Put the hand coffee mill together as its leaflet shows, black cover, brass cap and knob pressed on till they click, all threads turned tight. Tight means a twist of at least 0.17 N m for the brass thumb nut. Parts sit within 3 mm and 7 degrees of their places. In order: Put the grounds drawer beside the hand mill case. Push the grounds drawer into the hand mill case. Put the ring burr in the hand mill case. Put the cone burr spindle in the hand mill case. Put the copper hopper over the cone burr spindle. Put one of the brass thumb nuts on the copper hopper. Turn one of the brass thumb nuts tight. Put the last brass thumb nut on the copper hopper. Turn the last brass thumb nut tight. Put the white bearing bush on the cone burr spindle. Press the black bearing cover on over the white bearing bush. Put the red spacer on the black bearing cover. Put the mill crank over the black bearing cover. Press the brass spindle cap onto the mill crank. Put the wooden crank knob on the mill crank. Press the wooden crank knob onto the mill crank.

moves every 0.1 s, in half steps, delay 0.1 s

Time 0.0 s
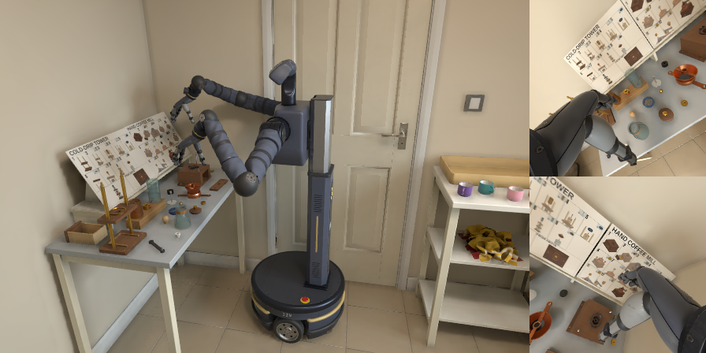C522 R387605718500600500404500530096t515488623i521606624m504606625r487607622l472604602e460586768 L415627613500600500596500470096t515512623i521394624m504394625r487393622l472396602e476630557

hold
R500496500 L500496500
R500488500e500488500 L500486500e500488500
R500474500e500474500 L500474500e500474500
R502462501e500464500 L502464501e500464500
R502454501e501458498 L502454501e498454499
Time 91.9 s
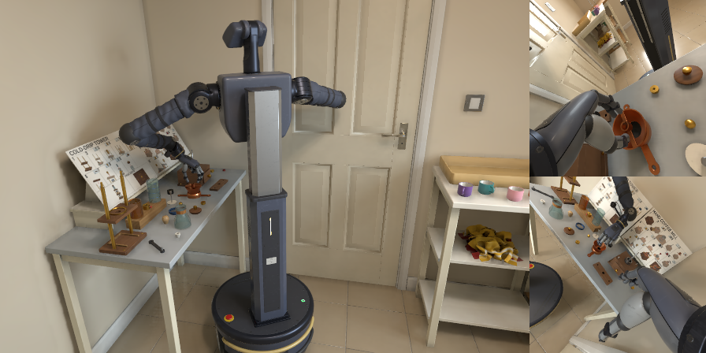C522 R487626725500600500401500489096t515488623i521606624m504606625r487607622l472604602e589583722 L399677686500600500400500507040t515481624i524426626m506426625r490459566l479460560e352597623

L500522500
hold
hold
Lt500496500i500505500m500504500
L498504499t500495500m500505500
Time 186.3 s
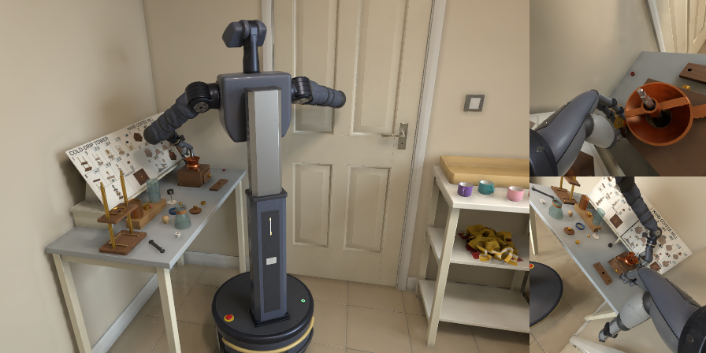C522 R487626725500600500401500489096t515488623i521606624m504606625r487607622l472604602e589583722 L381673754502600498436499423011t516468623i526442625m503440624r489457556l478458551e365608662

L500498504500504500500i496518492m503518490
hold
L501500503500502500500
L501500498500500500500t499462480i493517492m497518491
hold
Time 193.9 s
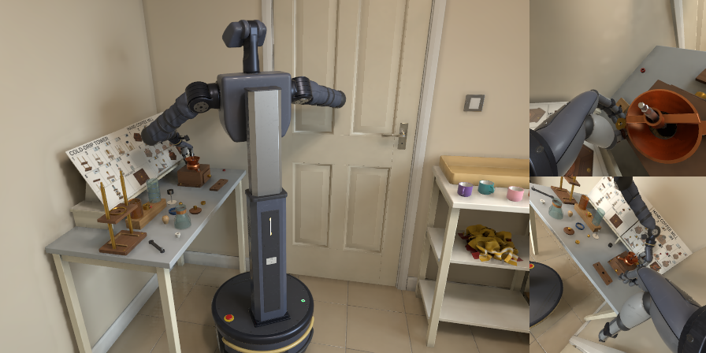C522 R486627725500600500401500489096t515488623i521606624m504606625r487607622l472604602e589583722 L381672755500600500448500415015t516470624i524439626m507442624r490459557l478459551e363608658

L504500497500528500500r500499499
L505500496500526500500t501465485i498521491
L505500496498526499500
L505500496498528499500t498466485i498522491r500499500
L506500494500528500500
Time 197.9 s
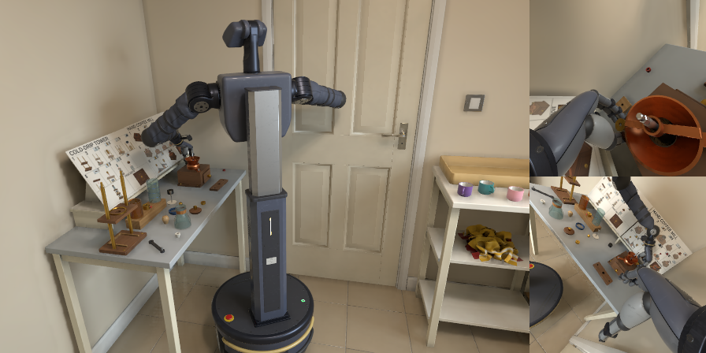C522 R487627725500600500401500489096t515488623i521606624m504606625r487607622l472604602e589583722 L381672755500600501459500409020t515475625i524440626m506439626r490460566l479461560e364609656

Lt502476493i498509496m500508495r500500498l500500498
Lt504465486i497515493m499513492r500500497l501500497
Lt504465485i497517493m499515492
Li497518493m499516492r500500497l501500497
Lt503467486r500500497
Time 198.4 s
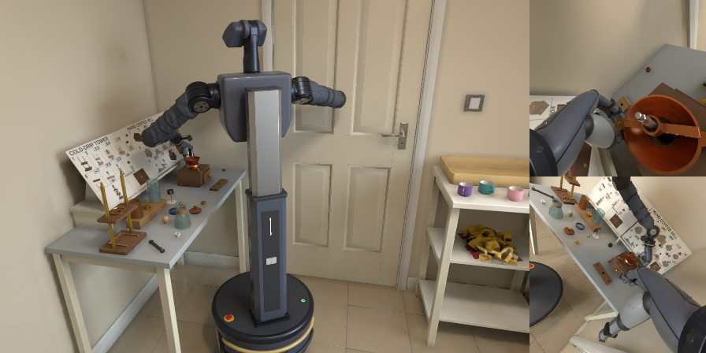C522 R487626725500600500401500489096t515488623i521606624m504606625r487607622l472604602e589583722 L381672755500600500459500409015t516470624i524441625m505440625r491460563l479461557e364609656

Lt502471488i497516494m501515493l500500498
Lt502472489i497515494m501514494r500500497l500500498
Ll500500498
Lt501470488i497516494m499515493r499499497l500499498
L500500500500502500500
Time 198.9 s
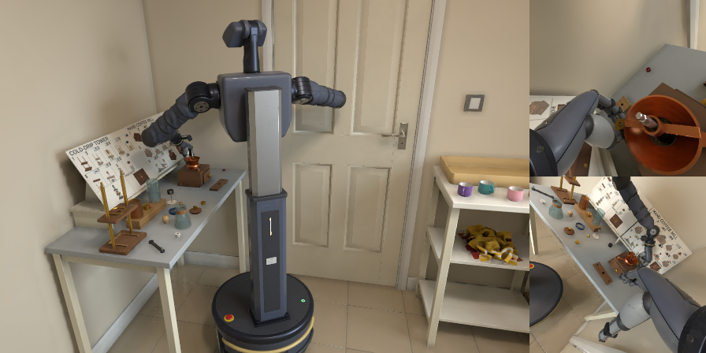C522 R487626725500600500401500489096t515488623i521606624m504606625r487607622l472604602e589583722 L381672755500600500459500409015t516471624i524441625m506440625r491460559l479460553e364609656

L500500500500512500500
L502500501500522500500t502468487i497517493m498516492r500499499l500499499
L502500501500526500500t501467486i497518493
L503500499500528500500i497518492r500499499l500499499
L500500500500528500500r500499499
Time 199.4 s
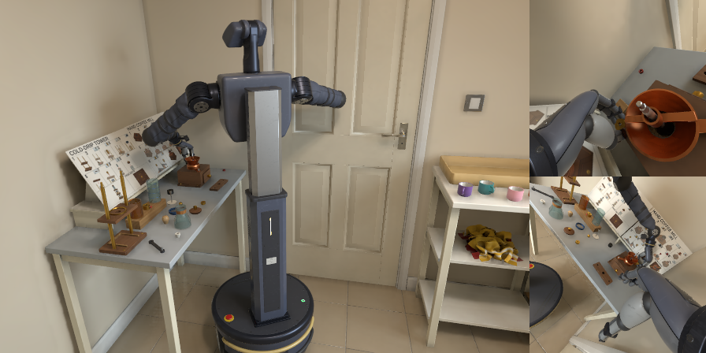C522 R487626725500600500401500489096t515488623i521606624m504606625r487607622l472604602e589583722 L381672755500600501446500416014t518471624i524440626m504442625r490459557l478459552e364609658

L500500500500528500500
L501500498500526500500t497466485m501513493r500499499
L503500499500526500500
L503500499500528500500
L503500499500528500500
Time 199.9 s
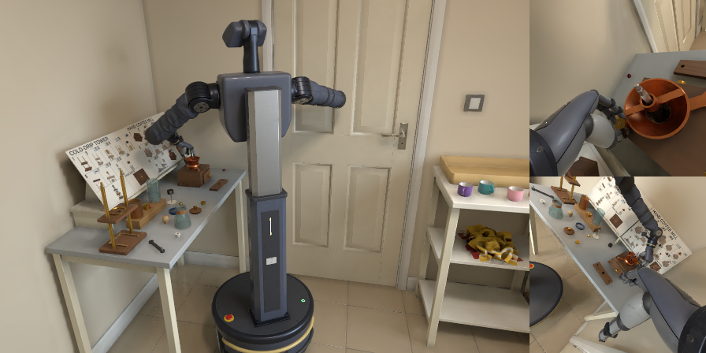C522 R487627725500600500401500489096t515488623i521606624m504606625r487607622l472604602e589583722 L381672755500600501426501432014t518470624i524440626m504443624r490457556l478458551e366609663

L503498499498526499500t498468486i496519492
L504498497497526501500
L504498497499528502500
L504498497500528500500t496468486i497520492m502512494
L503498495500528500500
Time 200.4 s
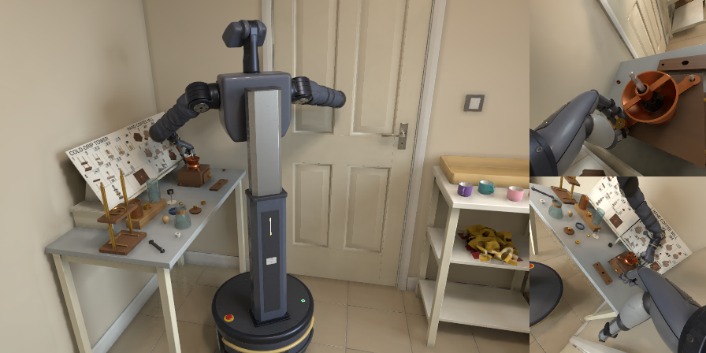C522 R487627725500600500401500489096t515488623i521606624m504606625r487607622l472604602e589583722 L381672755500600501412500453013t519470624i523439626m504444624r490457556l478458551e369607670

L503498495500526500500
Lt493468486i498521491m500510495
L504500493t496477492i499515494m500507496
L503500495499494502500t497493498i499504499m500502499
L504500497497488501500t499501500i499498500m500499500
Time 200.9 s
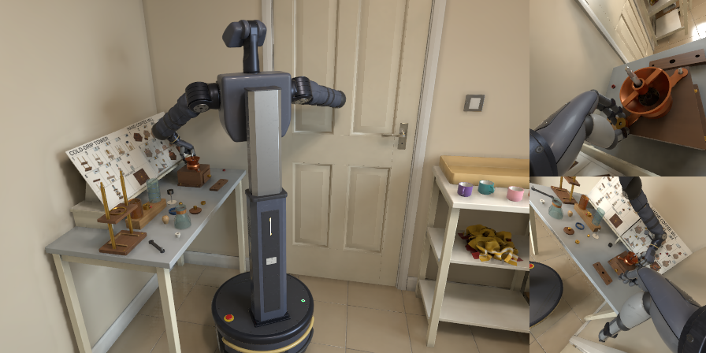C522 R487627725500600500401500489096t515488623i521606624m504606625r487607622l472604602e589583722 L381672755500600501407501464013t520470624i525440626m505444624r490457556l478458551e371606674

Lt499502500i499497500m500497500
L502500496t499503500i499497500m500496500
Lt499503500i499495500m501494500r500500501
L501500498500498500500t497505500i500495500m501490501r500503503l500500503
Lt496503500m501491501r500502506l501502505
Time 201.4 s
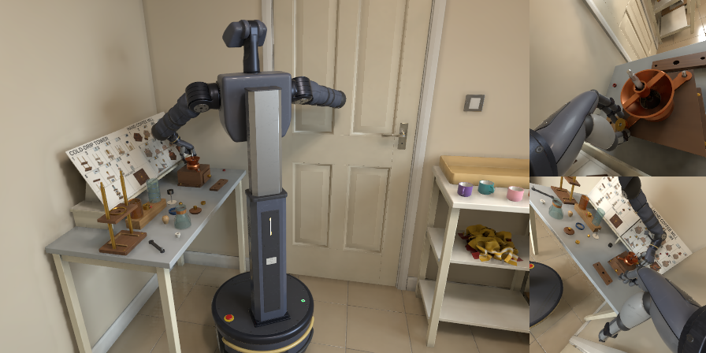C522 R487627725500600500401500489096t515488623i521606624m504606625r487607622l472604602e589583722 L382672755500600500408500460023t519474624i523434626m505438624r490458556l478458551e371607673

Lt497500500m501496501r500501504l500501503
Lt498498500r500500503l501502504
L497500501r500500502l500501504
L497500501500492500500l501501503
L498500499500456500500r500500502l500500502
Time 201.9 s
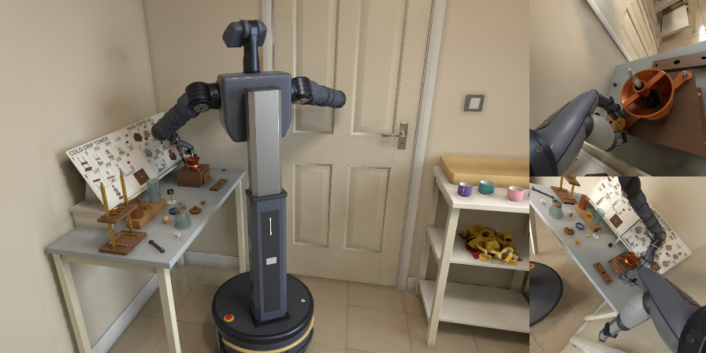C522 R487627725500600500401500489096t515488623i521606624m504606625r487607622l472604602e589583722 L381672755500600500409500458028t516475624i523431626m506432626r490460562l478461558e371607673

L499500497499420502500r500500502
L499500497500410500500r500500502
L501498498503414499500r500500502e487522436
L502498501503444499500
hold
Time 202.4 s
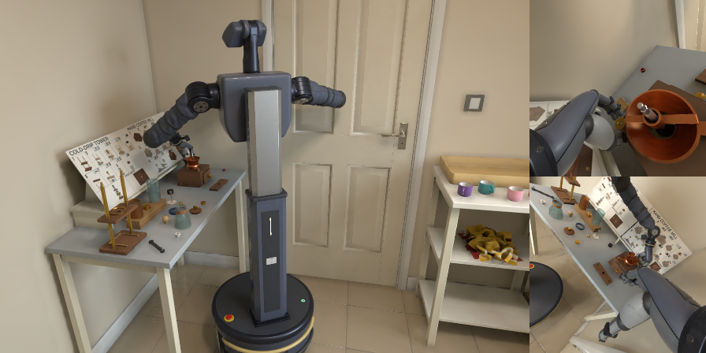C522 R487626725500600500401500489096t515488623i521606624m504606625r487607622l472604602e589583722 L381672754500600500456500410028t515475624i523431626m506432626r490460565l478461559e365611657

hold
L500500500500500500500t500497500i501505500m500504500
Lt500496500i501506500m500506500
L501500498t500496500i500507500
Lt499501500i500507500m500506500
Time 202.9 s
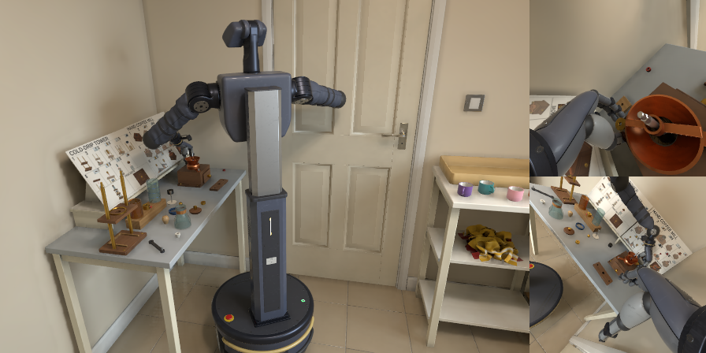C522 R487627725500600500401500489096t515488623i521606624m504606625r487607622l472604602e589583722 L381672755500600500459500409023t516473624i524435626m506435626r490460566l478461559e365612656

Li500507500m500506500
Lt500494499i499504499m500503499
Lt502479494i498508496m499507496r500500498l501500498
Lt504466488i497513494m499512493r500500497
Lt504464485i497516493m499515492l501500497
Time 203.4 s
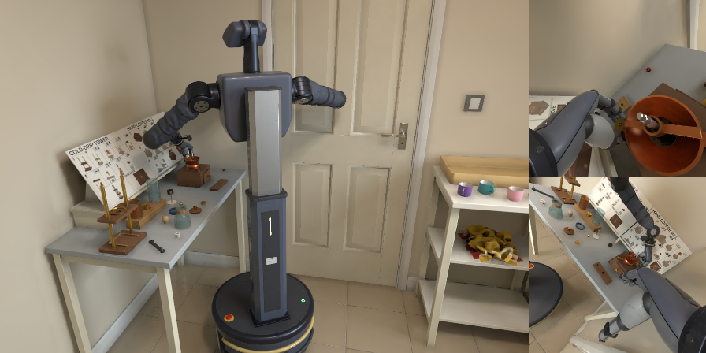C522 R487627725500600500401500489096t515488623i521606624m504606625r487607622l472604602e589583722 L381672755500600500459500409016t515471624i524440626m506440625r490460565l479461558e365612656

Li497518493m499516492r500500497
Lm499517492r500500497l500500498
Lr500500497l500500498
Lr500500497l500500498
hold
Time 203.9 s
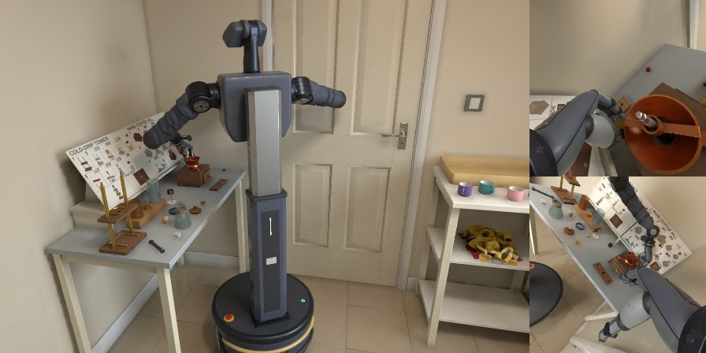C522 R487626725500600500401500489096t515488623i521606624m504606625r487607622l472604602e589583722 L381672755500600500459500409015t516470624i524441626m505440625r491460560l479461555e365612655

Lr500499497l500499498
L500500500500510500500
L500498500500522500500
L500500500500526500500t502466485r499499499l500499498
L502500501500526500500
L501498498500526500500
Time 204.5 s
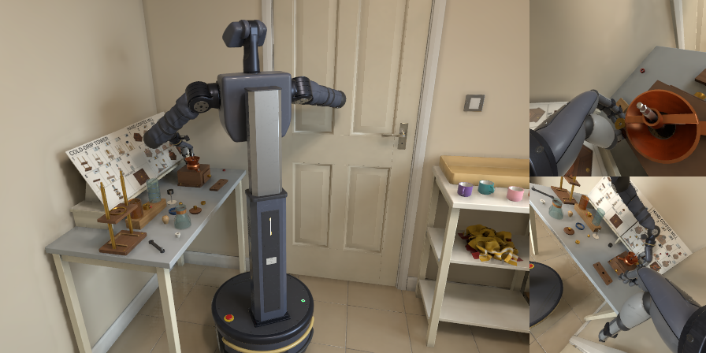C522 R487627725500600500401500489096t515488623i521606624m504606625r487607622l472604602e589583722 L381672755500600500448500414014t518470624i524440626m505441625r490459557l479459552e366611657

L501500498500528500500t499466485i496519492m500514493r500498499
L503500499500528500500
L503498499500528500500
L501500498500528500500t496466485m501513493l500499500
L502500496500526500500
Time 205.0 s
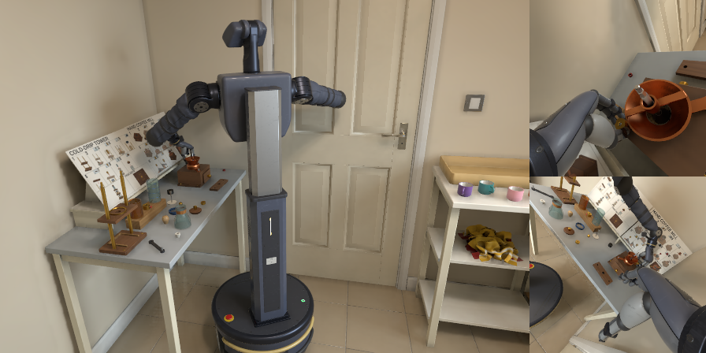C522 R487627725500600500401500489096t515488623i521606624m504606625r487607622l472604602e589583722 L381672755500600501429500430014t520470624i523439626m504442625r490457556l478459551e367610663

L504500497499526502500t495466485i497521491
L505500496499528502500
L504498493498528499500i497522491m500510494
L503498495498528499500
L505498496500528500500
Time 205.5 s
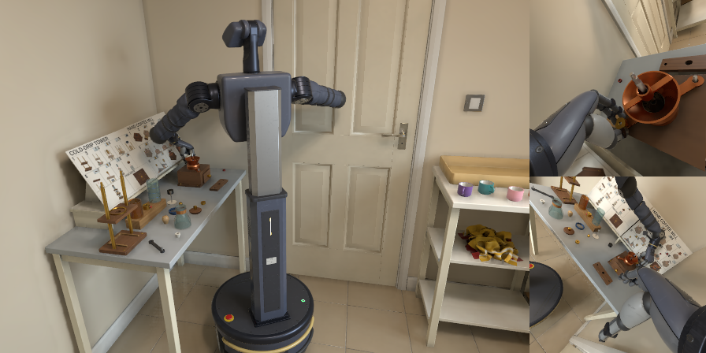C522 R487627725500600500401500489096t515488623i521606624m504606625r487607622l472604602e589583722 L381672755500600501415500447013t518469624i525439626m505443624r490457556l478458551e370609669

L506498494499526502500t495468485i493519492m501512494
L506498494499518502500
Lt497475490i495516494m501510495
L504498497498496499500t497490497i500507498m501504498
L503500499498488499500t500501500i502500500m500499500
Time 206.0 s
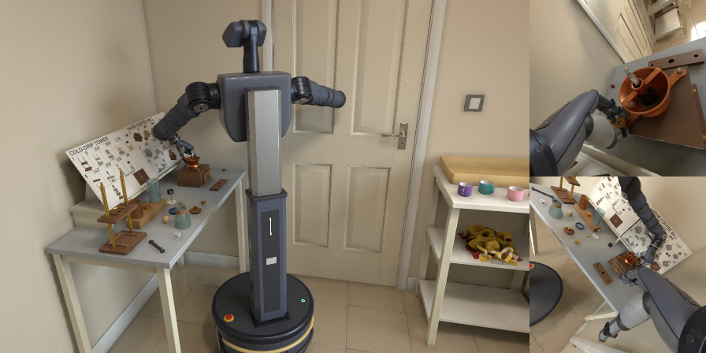C522 R487627725500600500401500489096t515488623i521606624m504606625r487607622l472604602e589583722 L381672755500600501406500465012t519468624i524439626m504443624r490457556l478458551e372607674

L503500499500490500500t499501500i502498500m500498500
L501500498t499502500i502497500m500496500
Lt499502500i501496500m500496500
Lt497505499i499493499m501492500r500501502l500501501
Lt496505500i497495500m501492501r500502506l501503503
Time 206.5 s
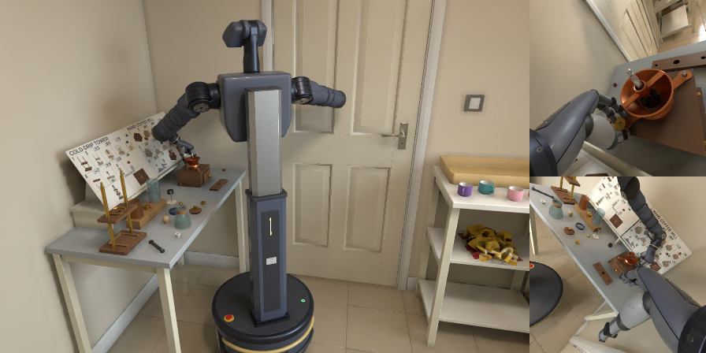C522 R487627725500600500401500489096t515488623i521606624m504606625r487607622l472604602e589583722 L381672755500600501409500459020t519472624i528437626m504439624r490457556l478458551e372608673

Lt497502500i497497500m502495501r500502504l501502506
Lt498499500r500503504l501501504
Lr500502504l500500502
L500498500499494502500l500500502
L500498500499462502500
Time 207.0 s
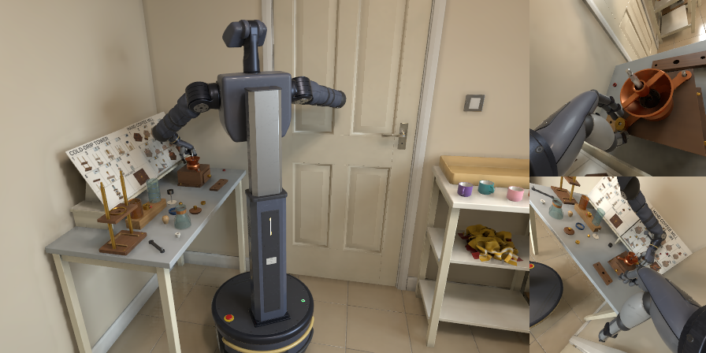C522 R487627725500600500401500489096t515488623i521606624m504606625r487607622l472604602e589583722 L381672755500600501409500459028t515475624i524431626m506432625r490461562l479460556e372608673

L498500499500426500500r500499502
L499500497501408498500l500500502
L501498498501408498500e499540429
L502498501503438499500
Lr500500501
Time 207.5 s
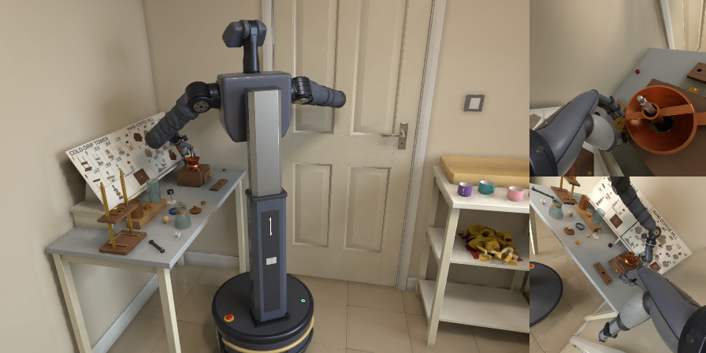C522 R486626725500600500401500489096t515488623i521606624m504606625r487607622l472604602e589583722 L381672754500600499450499413028t515475624i524431626m506432625r490460565l478460559e368614657

hold
L500500500500500500500t500498501i500505500m500504500
Lt500496501i500506500m500505500
Lt500496500i500506500m500505500
Lt500494500i500507500m500505500
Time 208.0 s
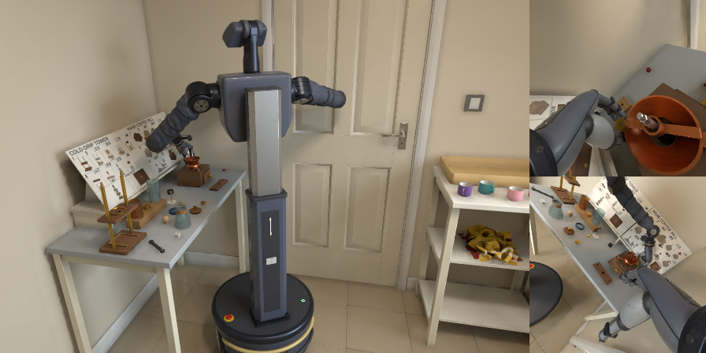C522 R487627725500600500401500489096t515488623i521606624m504606625r487607622l472604602e589583722 L381672755500600500460500409023t515473625i524435626m506435625r490460566l478460559e368616655

Lt500499500i500506500m500505500
Lt500495499i499503499m500502499
Lt501481493i498508496m500507496r500499498l501500499
Lt503468487i497514494m499512493r500500497l501500497
Lt504464484i497517493m499515492r500500497
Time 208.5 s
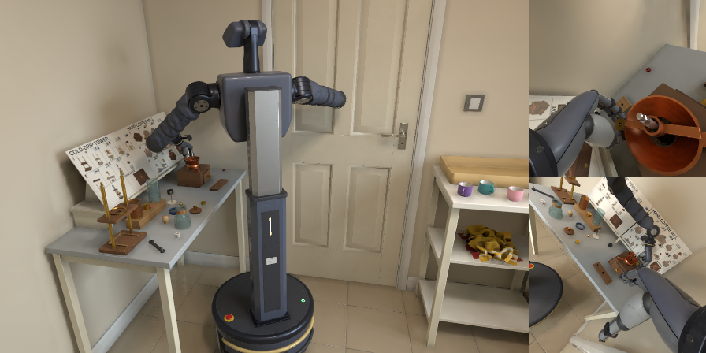C522 R487627725500600500401500489096t515488623i521606624m504606625r487607622l472604602e589583722 L381672755500600500460500409017t515471625i524440626m506439625r490460566l478460559e368616655

Lt503466485r500500497
Lm499516493r500500497l500500498
Lr500500497l500500498
Lr500500497l501499498
Lr500500497l501499498
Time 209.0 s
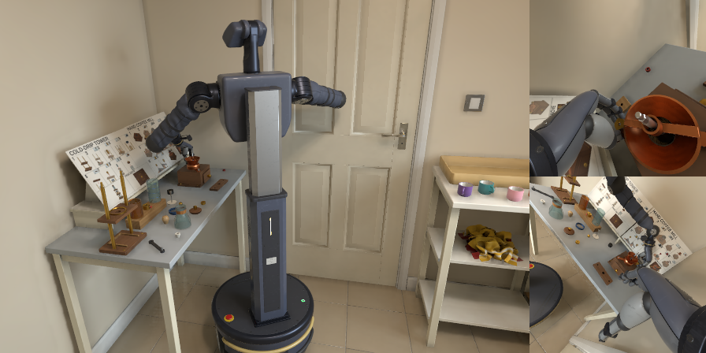C522 R487626725500600500401500489096t515488623i521606624m504606625r487607622l472604602e589583722 L381672754500600500460500409014t516469624i525441625m505439625r490460561l479460555e368616655

hold
L499500502500510500500i496517493r500499498l500500498
L500500500500522500500
L500498500500526500500
L500500500500526500500r499499499l500499499
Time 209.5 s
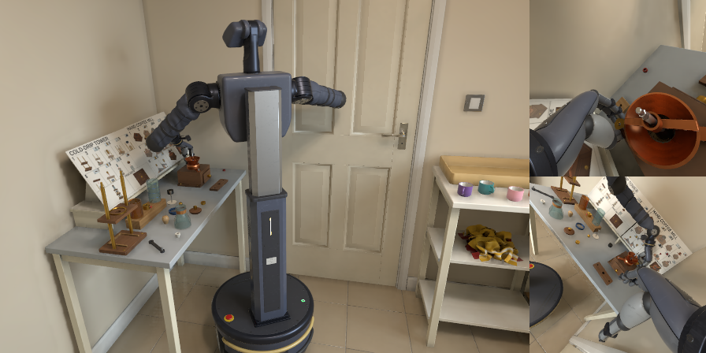C522 R487626725500600500401500489096t515488623i521606624m504606625r487607622l472604602e589583722 L381672754500600500453500412014t516469624i524440625m505439625r491459558l479459552e368615656

L500500500500528500500
L503500499500528500500
L503500499499526502500t498467485m501513494r500499499
L503500499497526501500
L502498496498528499500t495467485r500499499
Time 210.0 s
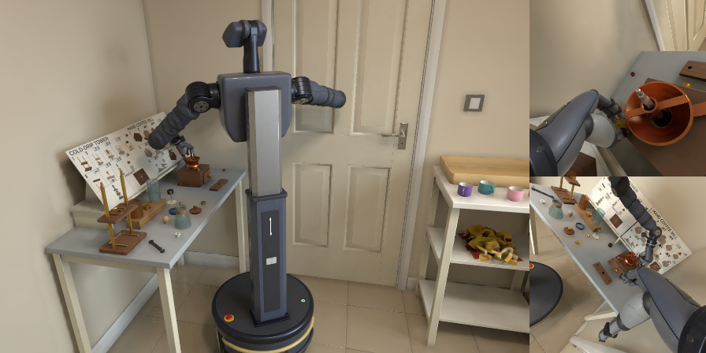C522 R487627725500600500401500489096t515488623i521606624m504606625r487607622l472604602e589583722 L381672755499600500433500426014t521469624i523439625m505441624r490458557l479458551e369614661

L502500496500528500500
L503500495500528500500t492467485i497519492m500511494
L503498495500528500500
L502498496500528500500t490467485
L502500496498528499500
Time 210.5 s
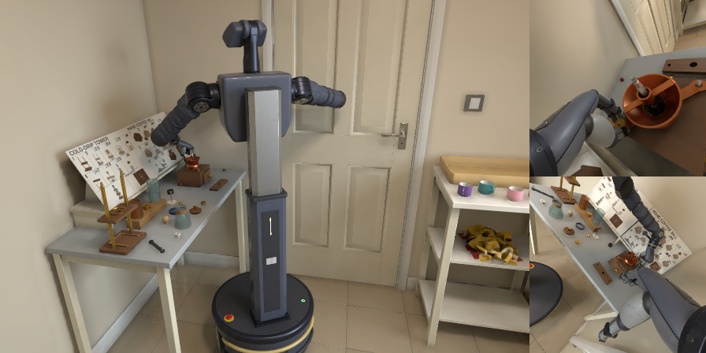C522 R487627725500600500401500489096t515488623i521606624m504606625r487607622l472604602e589583722 L381672755500600500416500445013t523468624i522439625m506440624r490457556l479458551e371612667

L502500496497528501500t488468485i499519493
L503500495499528502500
L504498493500518500500
Lt496474490i497514495m500510496
L502500496498496499500t497490497i498505498m500504498
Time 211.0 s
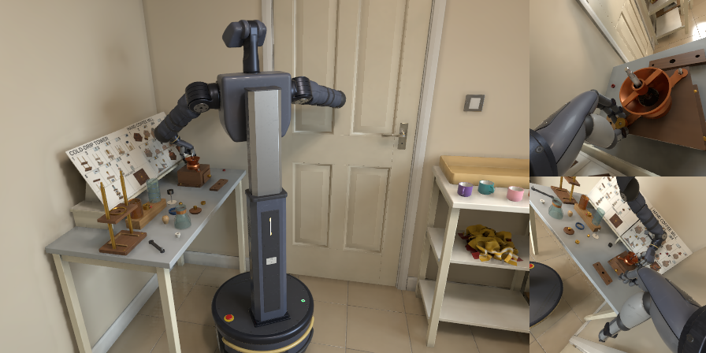C522 R487627725500600500401500489096t515488623i521606624m504606625r487607622l472604602e589583722 L381672755500600501407500464013t518469624i525440626m506441624r490457556l479458551e374609674

L503500499498490499500t500501500i499499500m500499500
L501500498499490502500t500502500i499498500m500498500
L501500498t500502500i500497500m500497500
L501500498t500503500i500496500m500496500
Lt498504500i500494500m500494500r500502503l500501503
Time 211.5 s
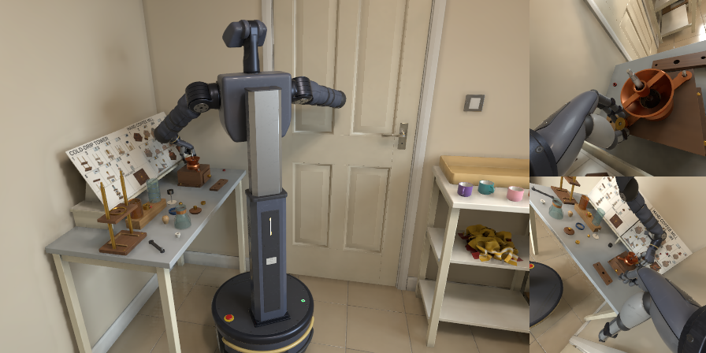C522 R487627725500600500401500489096t515488623i521606624m504606625r487607622l472604602e589583722 L381672755499600500409500459019t519472624i525437626m506438625r490457556l479458551e373610673

Lt497503500i499495500m501494501r500502506
Lt497501500i499498500m500497501r500502506l501503504
L500496500r500500503l500501504
L500466500500502500500r500500502l500501504
L500428500500504500500t499503500i500497500m500497500r500500502
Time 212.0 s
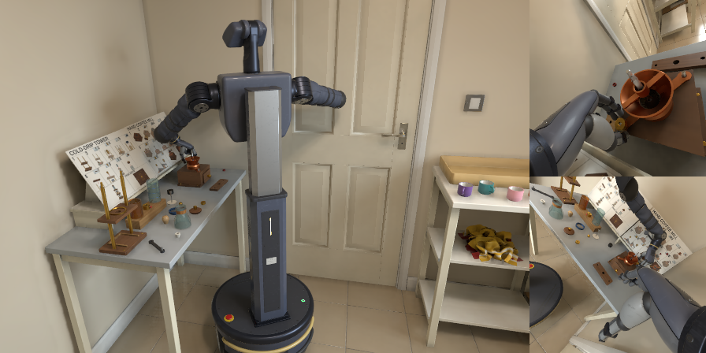C522 R487627725500600500401500489096t515488623i521606624m504606625r487607622l472604602e589583722 L381672755499600500409499459028t516475624i524432626m506432625r490460562l479461556e373610673

L499402493500506500500t499505500i500495500m500495500r500500502
L499396481500508500500r500500502l501500502
L496414452498508499500r500500502
L493438421499508497500
L490466399499508497500
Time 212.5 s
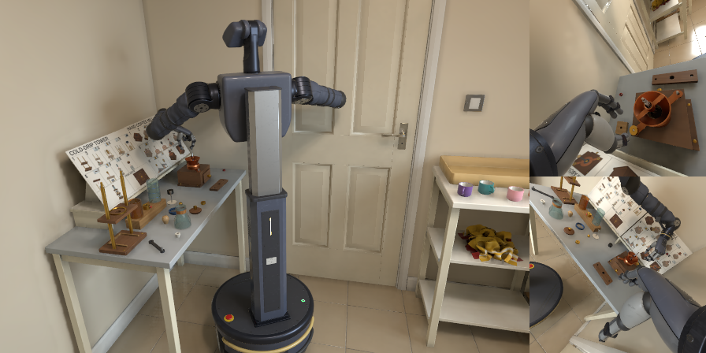C522 R487627725500600500401500489096t515488623i521606624m504606625r487607622l472604602e589583722 L381649750499600500407499464037t515480624i524427626m506427626r490460565l479461560e365604667

L491486391498508499500
L490498388498508499500e461480395
L492502389498508499500
L497502387498508499500
L503502388499508497500
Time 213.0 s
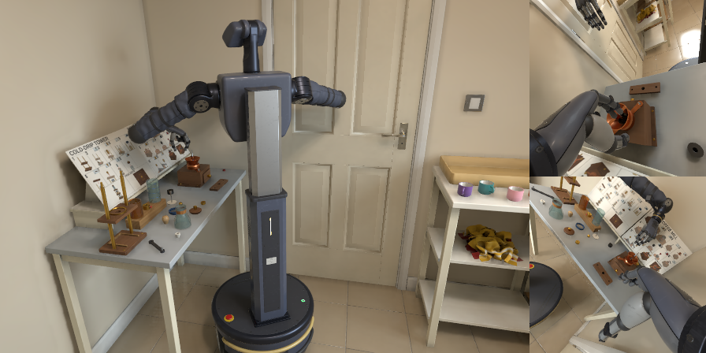C522 R487626725500600500401500489096t515488623i521606624m504606625r487607622l472604602e589583722 L379644724499600500404499471038t515480624i524427626m506427626r490460566l479461560e354600639

L516502390499508497500
L532502394500508500500
L550500402500508500500
L564500410498510499500
L572500416498508499500
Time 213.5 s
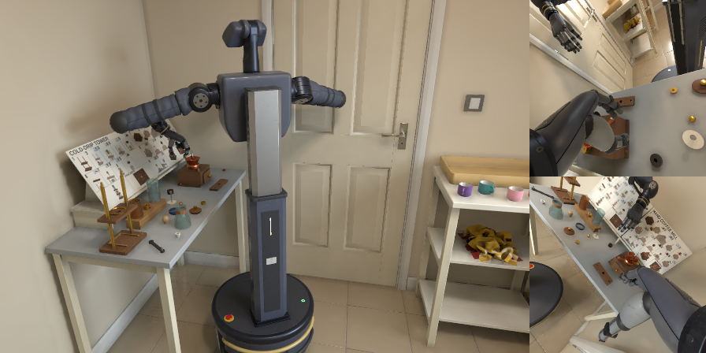C522 R487626725500600500401500489096t515488623i521606624m504606625r487607622l472604602e589583722 L385644692499600501402499479038t515480624i524427626m506427626r490460566l479461560e348579615

L575500420499508497500
L576504418499508497500e500408509
L575510420500508500500
L568530428500508500500
L559556436499508497500
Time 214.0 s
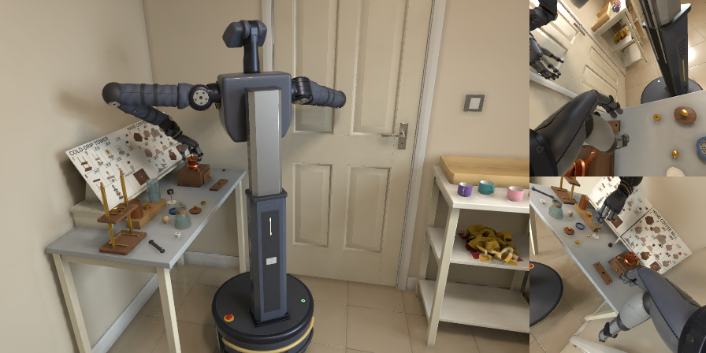C522 R487627725500600500401500489096t515488623i521606624m504606625r487607622l472604602e589583722 L406645669499600500401499487038t515480624i524427626m506427626r490460566l479461560e347553614

L538582459501508498500
L519600478500508500500
L506608492500508500500
L504608497500508500500
L503598499500506500500
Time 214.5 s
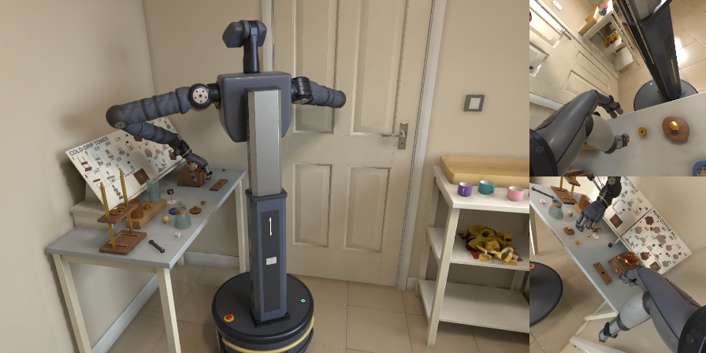C522 R487626725500600500401500489096t515488623i521606624m504606625r487607622l472604602e589583722 L415668660500600500400500494038t515480624i524427626m506427626r490460566l479461560e349579608

L500580500500506500500
L499548502
hold
hold
hold
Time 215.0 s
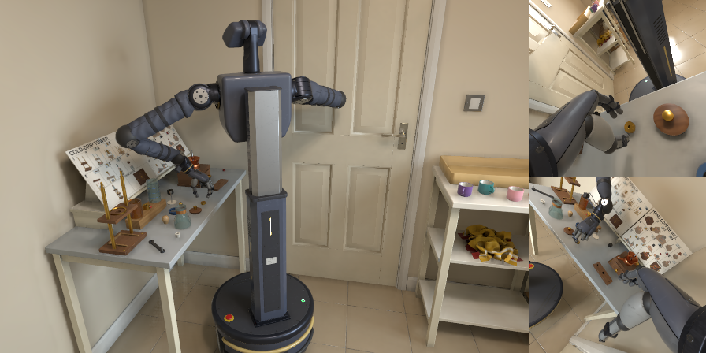C522 R487626725500600500401500489096t515488623i521606624m504606625r487607622l472604602e589583722 L415685660500600500400500499038t515480624i524427626m506427626r490460566l479461560e356595606

hold
hold
hold
L499520497
L499538497
L500542500
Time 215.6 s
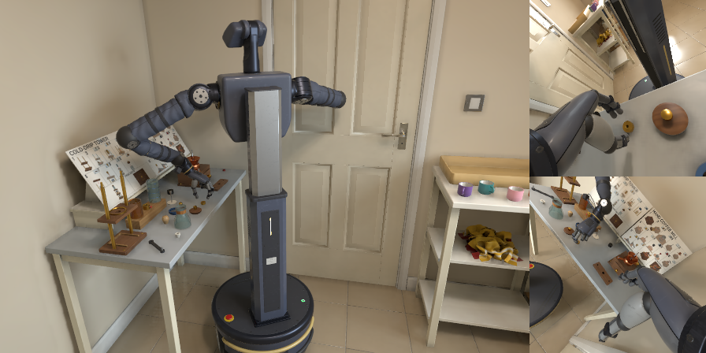C522 R487627725500600500401500489096t515488623i521606624m504606625r487607622l472604602e589583722 L415688659500600500400500498038t515480624i524427626m506427626r490460566l479461560e356596606

L500536500
L500522500
hold
hold
Lt500495500i500506500m500505500
Lt500494500
